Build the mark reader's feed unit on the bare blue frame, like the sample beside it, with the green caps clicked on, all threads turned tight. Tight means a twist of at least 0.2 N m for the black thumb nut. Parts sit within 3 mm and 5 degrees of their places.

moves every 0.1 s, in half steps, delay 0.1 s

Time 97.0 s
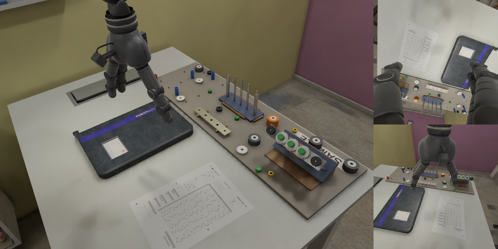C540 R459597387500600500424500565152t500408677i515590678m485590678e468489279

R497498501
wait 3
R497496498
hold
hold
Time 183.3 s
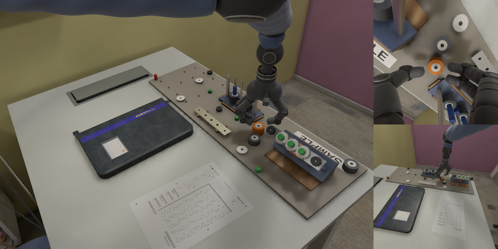C540 R547662438498600501402498519046t500465659i515533660m485534660e512522350

hold
R498510499
R498524499
R497530501e503508528
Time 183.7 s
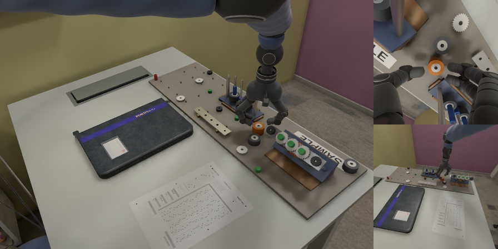C540 R546664438498600500402498519046t500465659i515533660m485534660e512523351

R497528501e500502524
R498518499
R497514496
R496506498
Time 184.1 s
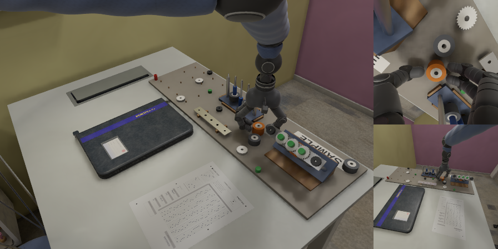C540 R546670439498600500402498519046t500465659i515533660m485534660e512523354

hold
hold
Rt500503500i500495500m500495500
hold
Rt500503500m500495500
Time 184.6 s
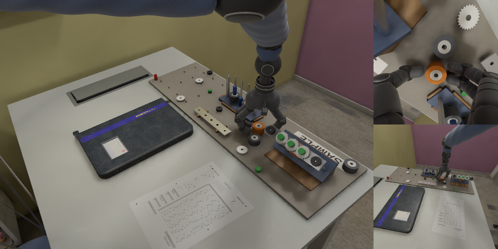C540 R546671439498600501402498519043t500466659i515531660m485532660e512523354

Rt500506500i500495500m500495500
Ri500495500m500495500
Ri500495500m500495500
Rt500499500i500499500m500499500
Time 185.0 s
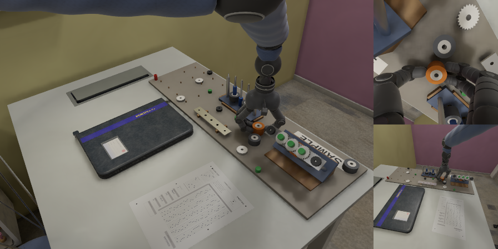C540 R546671439498600501402498519034t500470659i515526660m485526661e512523354

Rt500501499i500499499m500499499
Rt500503497i500498498m500497498
Rt500504498
R498488499t500505498i500496499m500496499
R496474498
R495454506502494501500
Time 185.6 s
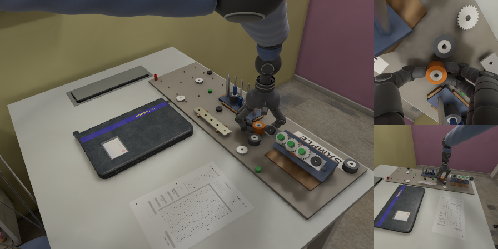C540 R546669439498600501402498519033t500471658i515526660m485526660e512523353

R490434522500484500500
R486420535500478500500
R485410546500474500500
R484406548497470501500
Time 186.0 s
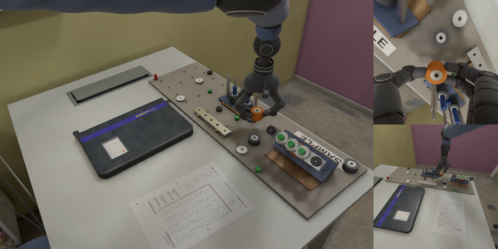C540 R544652446499600502400498504033t500471658i515526660m485526660e512520352

R482402549497470501500
R481418551500468500500
R480446552500466500500
R480472557498464499500
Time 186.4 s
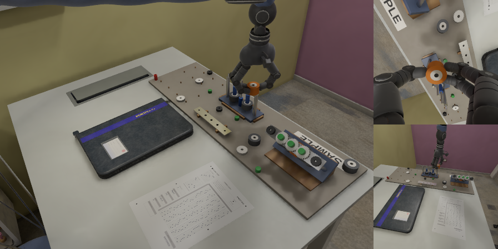C540 R541636457498600501402499479033t500471658i515526660m485526660e512517357

R481488560498464499500
R481496560498464499500e500492571
R480500557500464500500e497490567
R482502547500470500500
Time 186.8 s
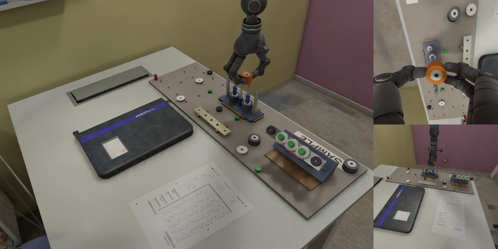C540 R537635470498600499412498452033t500471658i515526660m485526660e512516371

R485506533500478500500
R492506518500488500500
hold
R496496498503500499500
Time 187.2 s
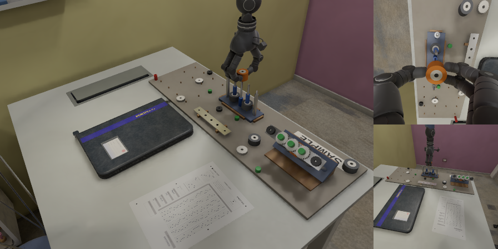C540 R535637475498600499418498443033t500471658i515526660m485526660e512516377

hold
hold
R498500499500500500500
R498504499
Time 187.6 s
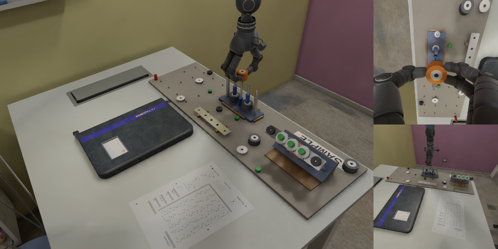C540 R535637475499600500418499443033t500471658i515526660m485526660e512516376

R498504499
R498504499
R496504498
R497506496
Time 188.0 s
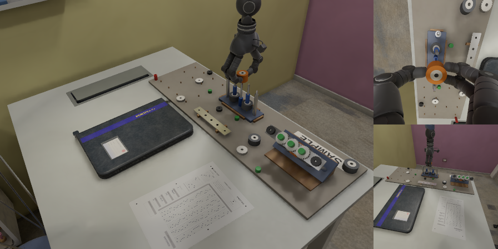C540 R535639476498600500418498443033t500471658i515526660m485526660e512517377

R496516498
R498526499
R498538499
R496546498t500503499i500496498m500496498
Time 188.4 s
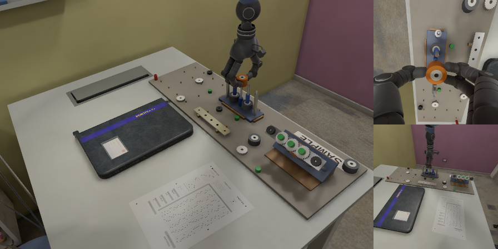C540 R535646475498600499418498443033t500471658i515526660m485526660e511519378

R496552498
R499548497
R498536499
R496520498
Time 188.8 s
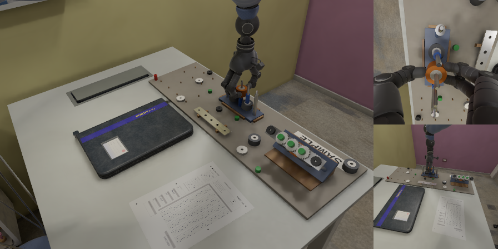C540 R535657476498600499418498443033t500470658i515526660m485525660e511523381

R496506498
hold
hold
hold
R498494499t500502500i500498500m500498500
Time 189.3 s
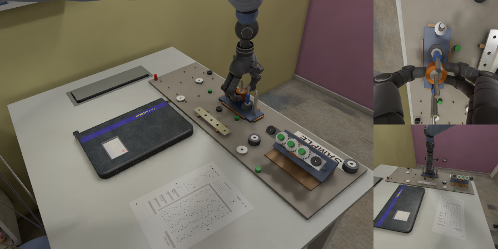C540 R535658475498600500418499443033t500470658i515526660m485525660e511523381

R498488499t500501500i500499500m500499500
R498464499t500498500i500502500m500502500e501488503
R494438499t500497500i500503500m500503500e504478497
R480426510t500496500i500504500m500504500
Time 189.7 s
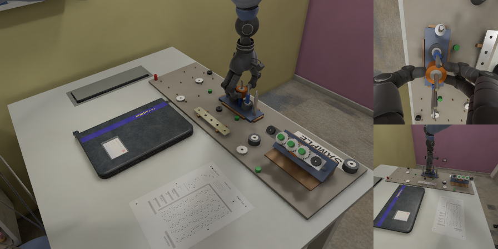C540 R535651476499600500418499443036t500468659i515527660m485527660e511520379

R462428524t500495500i500506500m500506500
R445438538t500497500
R430450547
R421468551m500502500
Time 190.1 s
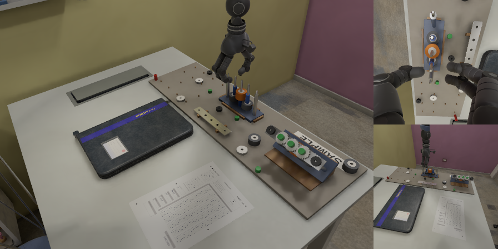C540 R524638483499600500418499443046t500464659i515533660m485532660e511517382

R416486556
R414502557499500502500e487502565
R412514556t500501500e487506571
R413520554499500502500e483512569
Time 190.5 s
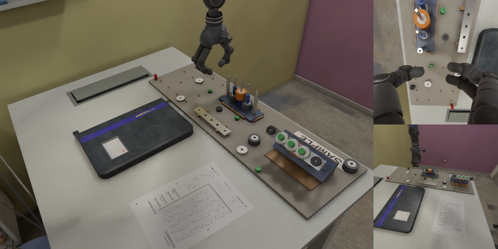C540 R506638496498600499418498443046t500464659i515533660m485533660e509516395

R415520555e481518568
R415518555e480516572
R415522555e476518570
R415524555e473520571
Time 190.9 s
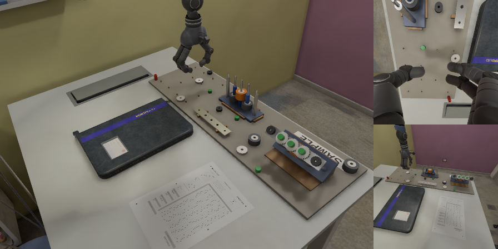C540 R487644509498600499418498443046t500465659i515533660m485533660e504519410

R415524555e471524572
R415524555e468520569
R416526553501500503500
R417526554
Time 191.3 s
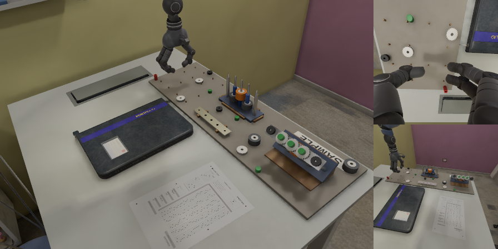C540 R469650521497600499418497443046t500465659i515533660m485533660e497523426

R417530554
R415528555
R418528552e452524570
R435522540
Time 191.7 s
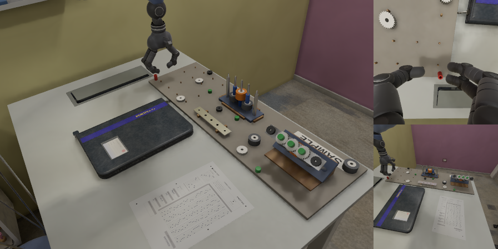C540 R451658534497600498418496443046t500465659i515533660m485533660e487529441

R454514527
R477506511
hold
R498496499
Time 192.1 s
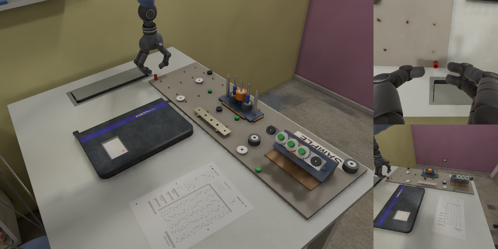C540 R445660537497600499418497443046t500465659i515533660m485533660e483531446

hold
Rt500502500i500496500m500496500
R500504500t500510500i500488500m500488500
R500510500t500511500i500488500m500488500
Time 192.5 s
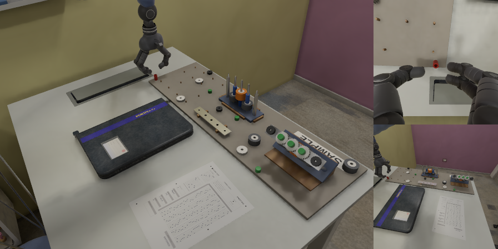C540 R445660538497600499418497443040t500468659i515530660m485530660e483531446

R500516500t500502499i500499499m500499499
R498518499t500506497i500497498m500497498
R499520497t500501500i500497500m500497500
R499522497i500496501m500496501
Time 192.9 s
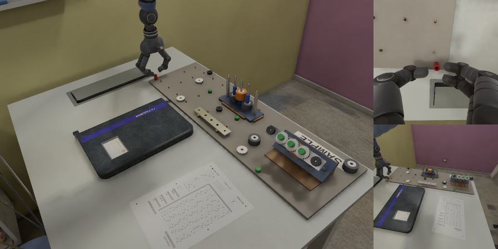C540 R445665538497600499418496443025t500476657i515523659m485524659e482534447

R499522497500500500500t500502501i500497501m500496501
R498522499t500503499i500498499m500498499
R498516499t500508496i500494497m500494497
R496510498t500500499i500499500m500499500
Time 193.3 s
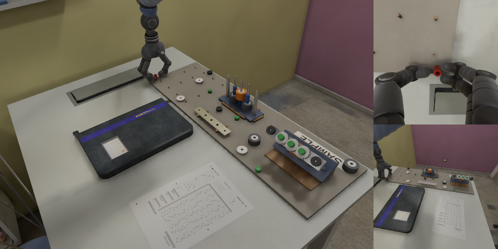C540 R445671538496600499418496443019t500479657i515520659m485520659e481537448

Rt500503499i500496499m500496499
Rt500498503i500502502m500502502
Ri500502501m500502501
hold
Rt500504501i500496501m500496501
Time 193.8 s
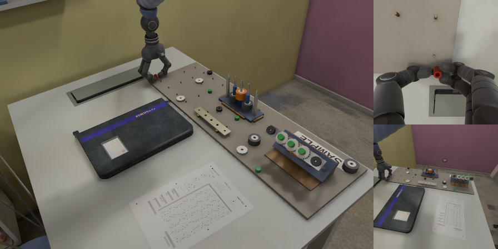C540 R445671538496600499418496443018t500479658i515519660m485519660e481537448

Rt500505500
Rt500505500i500495500m500495500
Rt500504500i500494500m500494500
Rt500503500i500495500m500495500
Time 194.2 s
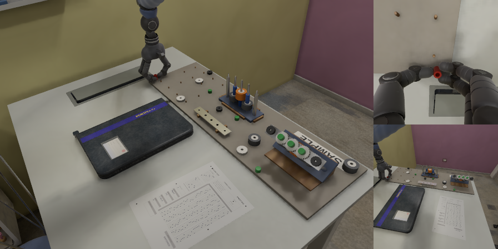C540 R445671538496600499418496443009t500484659i515515660m485515660e481537448

Rt500503500i500495500m500495500
Rt500499500i500498500m500498500
Rt500501499i500499499m500499499
R498496499t500501498m500498498
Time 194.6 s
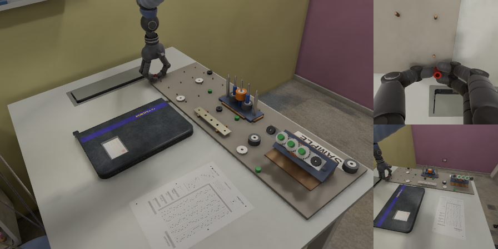C540 R445671538496600499418496443004t500485659i515511661m485511661e481537448

R498482499t500503498i500498498m500497498
R503466495i500498499
R525460481
R547460465e531474466
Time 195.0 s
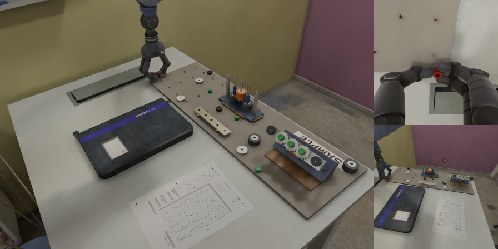C540 R446667537497600499418496443003t500485658i515510660m485511660e484534445

R566458453
R576458447
R576460447
R576462447
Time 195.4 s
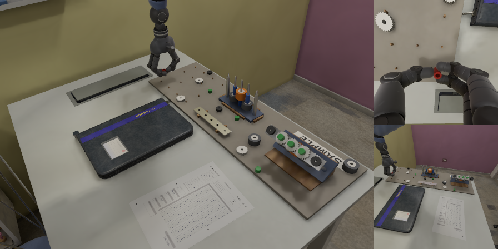C540 R461659527496600499418497443003t500485658i515510660m485511660e494528431

R576460447
R576462447e529476447
R575464444
R576464445498500499500
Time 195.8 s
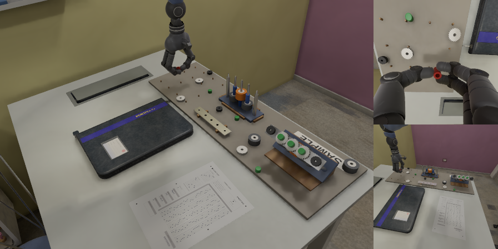C540 R479651515496600499418496443003t500485658i515510660m485511660e501522416

R577466443
R578466446
R579468444
R580468442e516486446
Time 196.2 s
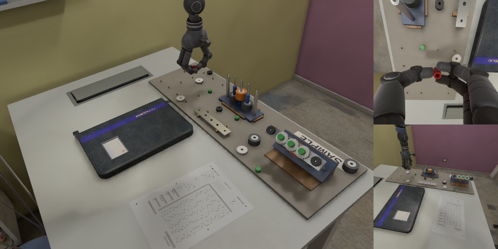C540 R497644503496600499418496443003t500485658i515510660m485511660e507519401

R576468445e514486451
R576470445e511488452
R578474442
R580478442
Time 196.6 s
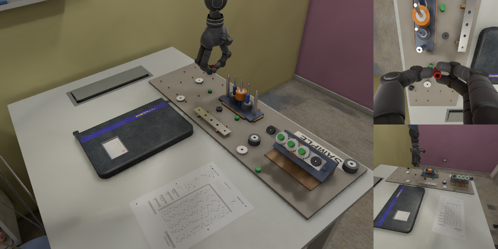C540 R515638490496600499418496443003t500485658i515510660m485511660e510516388

R580486442
R576492447
R560500457
R538504471
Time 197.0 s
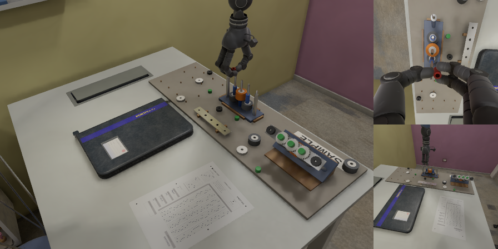C540 R532636479496600499418496443003t500485658i515510660m485511660e511516379

R516504485
hold
hold
hold
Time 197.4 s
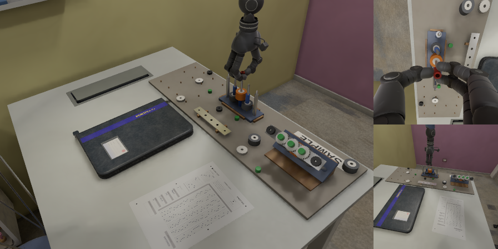C540 R536637476496600498418496443003t500485658i515510660m485511660e511517378

R496500498
R497504496
R498506499
R498504499
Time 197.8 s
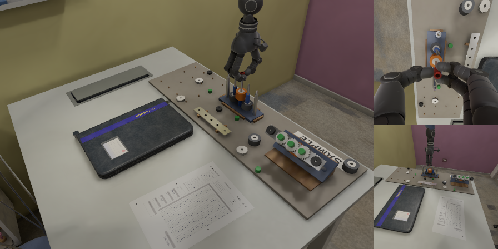C540 R536639476497600498418496443003t500485658i515510660m485511660e511517378

R496504498
R496504498
hold
hold
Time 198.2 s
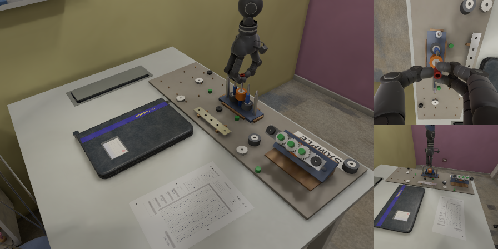C540 R536640476497600498418496443003t500485658i515510660m485511660e511518379

hold
R498510499
R497526496e500506520
R497536496
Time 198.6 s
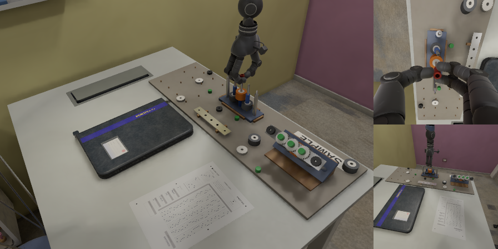C540 R536642476496600498418496443003t500486658i515510660m485511660e511518380

R498536499
R499530497
R498518499
R496506498
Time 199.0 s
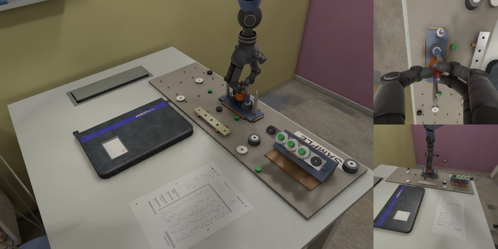C540 R536650476496600498418496443002t500486658i515510660m485511660e511520382

hold
R496496498
hold
Rt500501500m500498499
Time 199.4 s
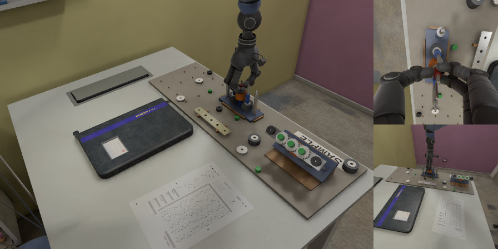C540 R536651476497600498418496443002t500486658i515510660m485511660e511520382

R498494499i500499500m500499500
Rt500499500i500501500m500501500
R496492498t500498500i500503500m500502500
R497490496t500496500i500504500m500504500
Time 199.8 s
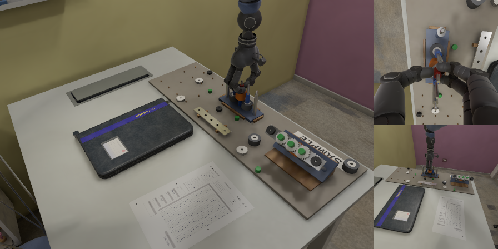C540 R536651476497600498418496443004t500484658i515511660m485512660e511520382

R501484494t500495500i500505500m500505500
R508478488500498500500t500488500i500515500m500514500
R522468473500494500500t500482501i500519500m500519500
R535458454500492500500t500486501i500517500m500516499
